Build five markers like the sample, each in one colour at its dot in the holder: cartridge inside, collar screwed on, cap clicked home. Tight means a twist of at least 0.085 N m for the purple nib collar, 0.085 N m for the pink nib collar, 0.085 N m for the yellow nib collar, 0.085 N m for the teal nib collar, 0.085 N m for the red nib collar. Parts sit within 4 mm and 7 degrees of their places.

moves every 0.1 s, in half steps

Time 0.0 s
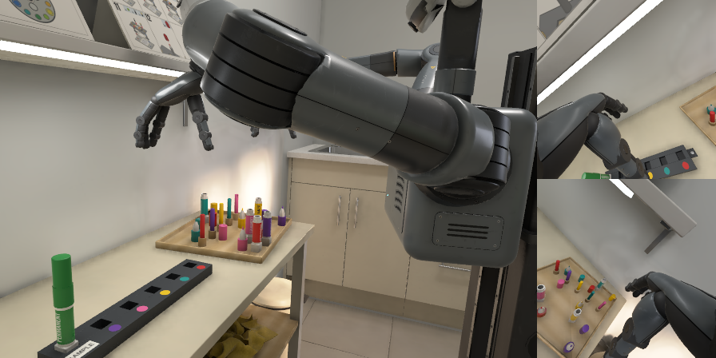C511 R506525538500600499401501517096t517487622i529606624m506607625r482607621e617471519 L458523432499600500598501483096t517513622i529394623m506393625r482393621e498497342

hold
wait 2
Re500490502 Le500494498
R500502500e498482502 L500502500e498488496
Re498476502 Le498486496
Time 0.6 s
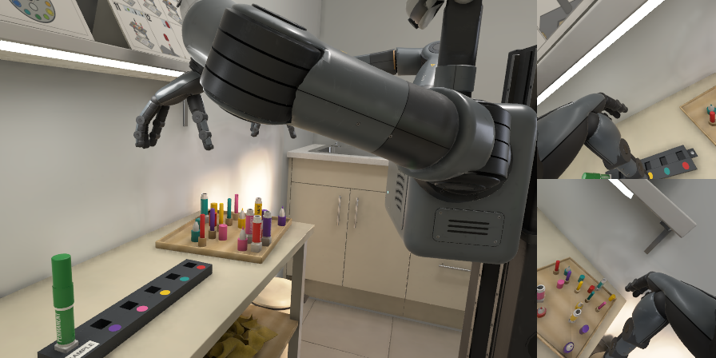C511 R506525538500600499401500517096t517487622i529606623m506607625r482607621e617469519 L458523432499600500598501483096t517513622i529394623m506393625r482393621e498495342

Re498476504 Le498486496
Re498472504 Le498482496
Re496468506 Le498480494
Re496466506 Le498478494
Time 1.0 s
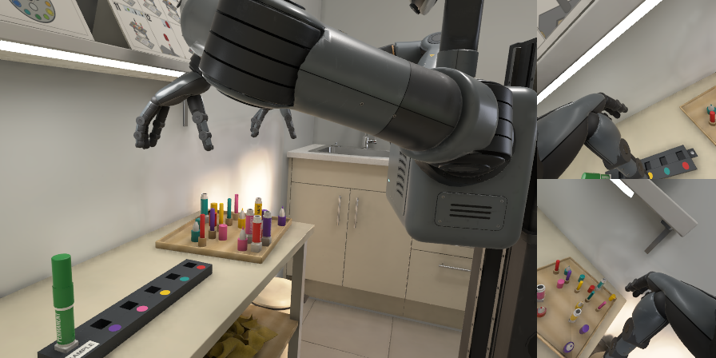C511 R506525538501600499401501517096t517487622i529606623m506607625r482607621e616463520 L458523432499600500598500483096t517513622i529394623m506393625r482393621e497492341

Re494464508 Le498476494
R500502500e494462508 Le498474494
Re492460507 Le498474496
Re491462509 Le498476496
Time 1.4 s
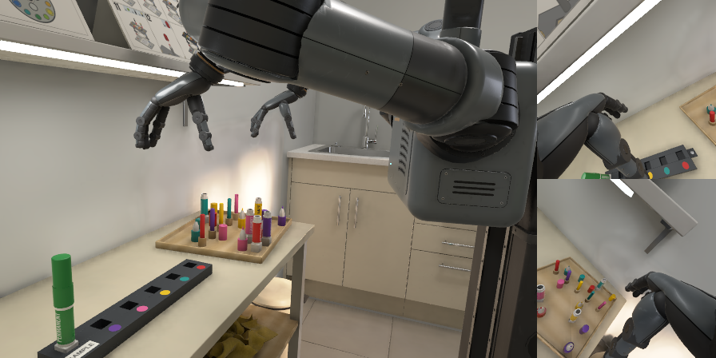C511 R506525538500600499401501517096t517487622i529606623m506607625r482607621e615455522 L458523432499600500598501482096t517513622i529394623m506393625r482393621e497486340

Re489462509 Le498476496
R500500500e489462509 L502500500e498474496
Re489464511 Le498474498
Re487462511 Le498476498
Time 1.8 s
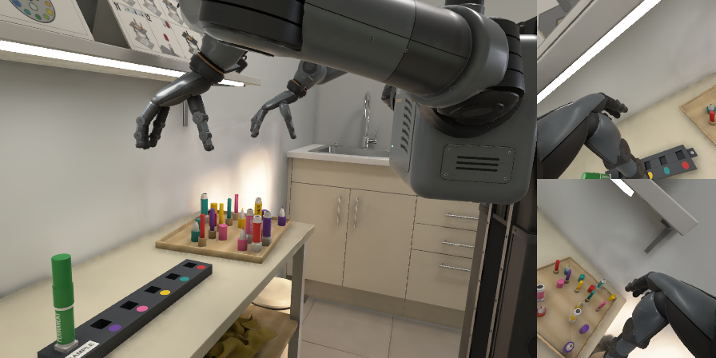C511 R506525538500600499401501517096t517487622i529606623m506607625r482607621e612446524 L458523432500600500598500483096t517513622i529394623m506393625r482393621e497481339

Re485462511 Le498476498
R500500500e487468511 Le500478498
Re489474509 Le500480498
R500498500e492478507 Le500484500
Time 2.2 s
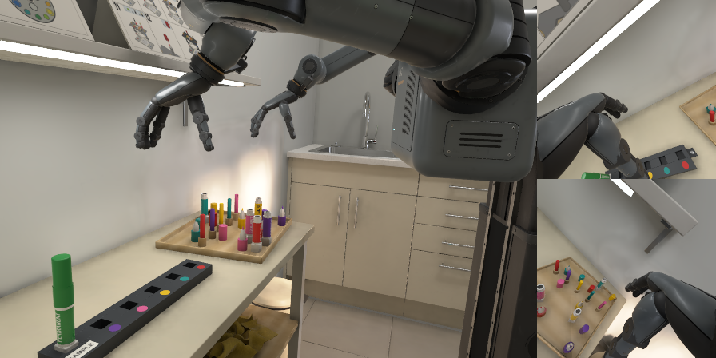C511 R506525538500600499401501517096t517487622i529606623m506607625r482607621e610439527 L458523432499600500598500482096t517513622i529394623m506393625r482393621e496476339

Re494482506 L500498500e500488500
Re494486506 Le500490500
hold
hold
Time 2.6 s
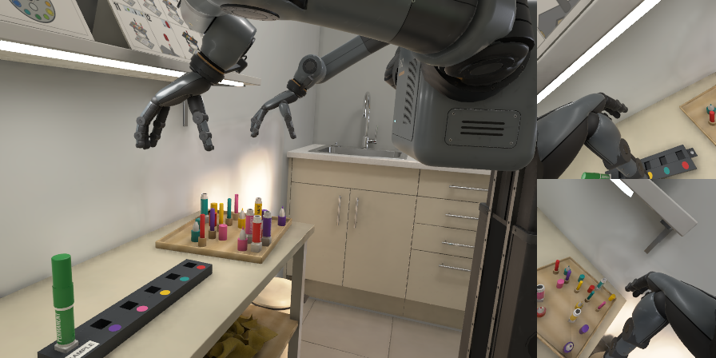C511 R506525538500600499401500517096t517487622i529606623m506607625r482607621e608436528 L458523432499600500598500482096t517513622i529394623m506393625r482393621e496474339

hold
hold
hold
Lr500502501
Lr502525501
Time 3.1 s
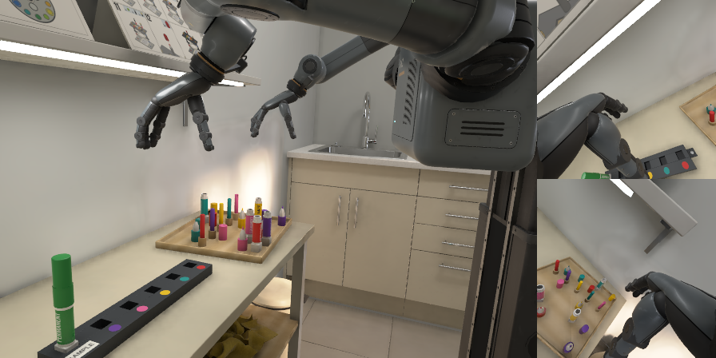C511 R506525538500600499401500517096t517487622i529606623m506607625r482607621e608436528 L458523432499600500598501482096t517513622i529394623m506393625r482395622e496474339

Lr505554485
Lr504559459
Lr502538447
hold
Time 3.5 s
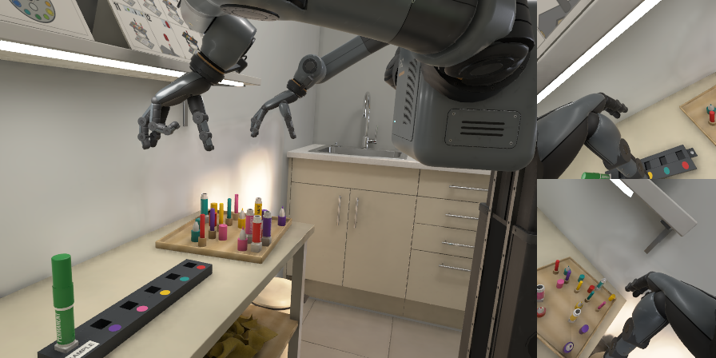C511 R506525538500600499401500517096t517487622i529606623m506607625r482607621e608436528 L458523432499600500598501482096t517513622i529394623m506393625r487460575e496474339

hold
Lr500500496
R506500500 L504498498t500497501i500503501m500503500
R528500502 L518498493t500492502i499508501m500509500
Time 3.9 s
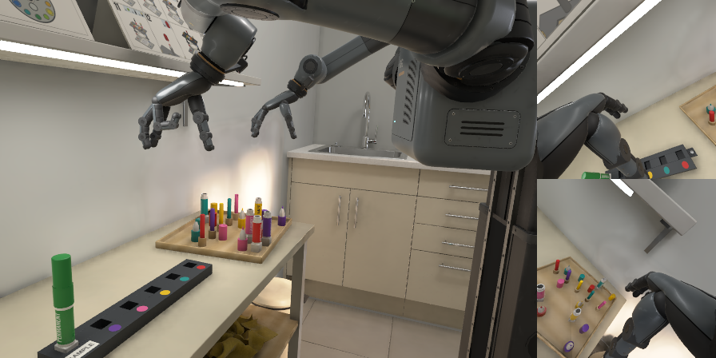C511 R507525538500600499401500517096t517487622i529606623m506607625r482607621e609436528 L459523432499600500598500483096t517511622i529396624m506395625r487460567e496473339

R548498503502500500500 L531496488t500488502i499511501m500512500
R560496502 L537496484t500490501i499512500m500512500
R554498501500502500500 L535496486500500498500t500489500i499511500m500512500
R530500502 L520498493t500491500i499511500m500512500
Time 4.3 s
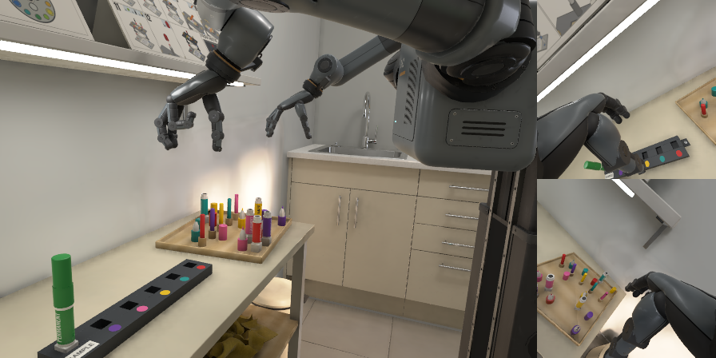C511 R519525539500600500402500518096t517487622i529606623m506607625r482607621e618436521 L467522429500600500598500482069t517497624i527412625m506411625r487460567e498473336

L504500498t500490500i499512500m500512500
R498502502 Lt500490500i499511500m500512500
Lt500491500i499512500m500512500
Lt500491500i500505500m500505500
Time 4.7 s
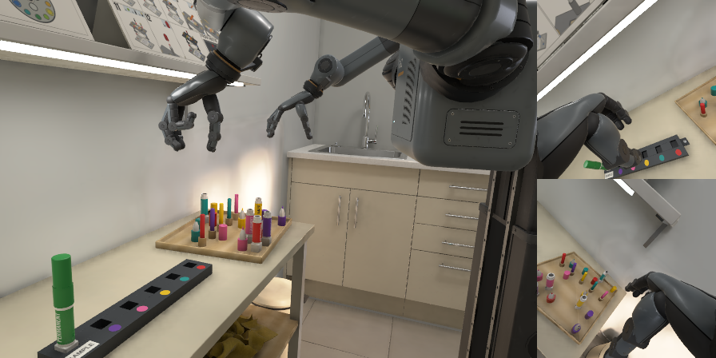C511 R519525539500600500402500518096t517487622i529606623m506607625r482607621e619436520 L466522429500600500598500482043t517486624i526426625m506426625r487460567e498472335

Lt500491500i500504500m500504500
Lt500497499i500504499m500503499r500500499
Lt501485497i499510498m500510498r500500497
Lt500499500i500501500m500501500r500499500 B499500500
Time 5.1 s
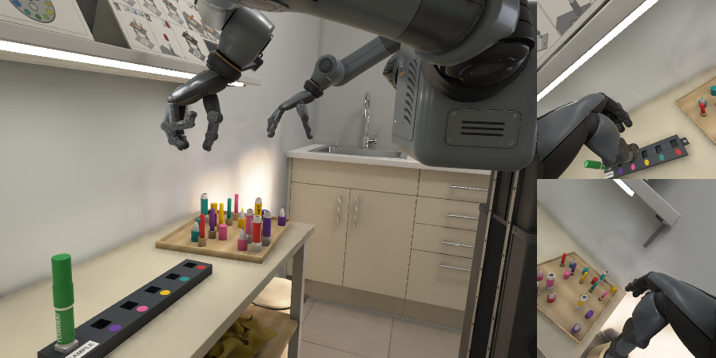C511 R519525539500600500402500518096t517487622i529606623m506607625r482607621e619436520 L466522429500600500598500482024t518474623i525433624m506433623r487460565e498472335

Lt500490498i500503499m500503499r500499499 B491500500
Lt499504501i500495501m500496501r500500501 B476500500
B461500500
B452500499
